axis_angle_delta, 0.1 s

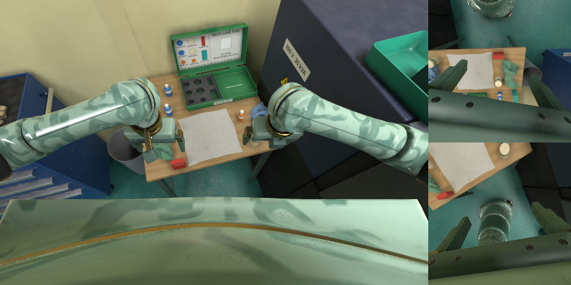R 335 -152 404, 18 -1 -98, 0 -100 1, 110. L 315 149 402, 1 1 -100, -1 100 1, 110. Base. Head 0 63. Camera 75 -3 903, 45 0 -89, 0 -100 0

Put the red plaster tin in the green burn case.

right position: 0.0 0.1 0.0; rotation: -0.27 -0.23 0.93 0.1
left position: 0.0 0.1 0.0; rotation: -0.99 0.15 -0.02 0.1
base: 0.0 2.1 0.0
head: 0.0 -0.1
